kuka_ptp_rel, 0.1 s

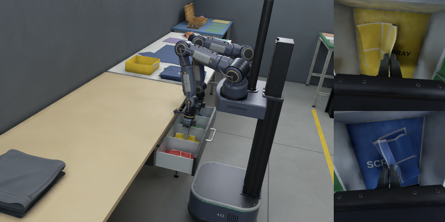R joints -30 88 -18 114 40 -11 -11, 296 -113 674, 0 -15 -99, 0 -99 15, 3. L joints -16 86 -28 119 1 -18 12, 294 220 674, 0 15 -99, 1 -99 -15, 3. Torso joints 579. Base. Camera -33 1925 1633, 24 -88 -42, -95 -30 8

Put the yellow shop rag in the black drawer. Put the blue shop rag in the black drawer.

R: PTP_REL {A1 -0.11, A2 0.08, A3 0.04, A4 -0.06, A5 0.07, A6 0.02, A7 0.06}
R: GRIP(0.0)
L: GRIP(0.0)
